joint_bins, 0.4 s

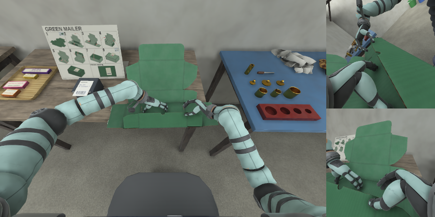R joints 13 22 -9 111 68 -65 50, 472 -115 834, 0 76 -65, 100 3 3, 36, tips 14 14 105, 18 63 106, 3 63 105. L joints 59 38 -61 83 104 -60 -26, 495 44 786, 1 -3 -100, -9 100 -3, 81, tips 14 22 97, 17 -100 98, 5 -101 99. Torso joints 229. Base. Head 0 48. Camera 139 0 1341, 56 0 -83, 0 -100 0

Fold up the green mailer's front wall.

129 128 128 126 128 128 127 69 127 129 128 128 128 128 128 128 128 128 128 128 128 128 128 128 255 129 128 128 128 128 128 127 128 128 128 128 128 128 128 128
